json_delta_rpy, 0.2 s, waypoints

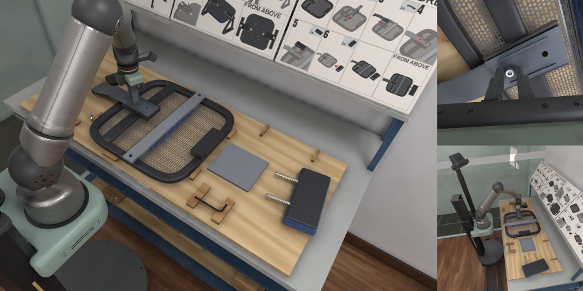R 479 131 829, 0 0 -100, -37 -93 0, 18. Base. Camera -154 -607 1628, 58 34 -74, 55 -83 5

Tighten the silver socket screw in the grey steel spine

{"arm": {"position": {"x": 0.1, "y": 0.3, "z": -0.3}, "rotation": {"roll": 0.0, "pitch": 0.0, "yaw": 28.5}}, "base": {"forward": 0.0, "left": 0.7, "turn_left": 0.0}}
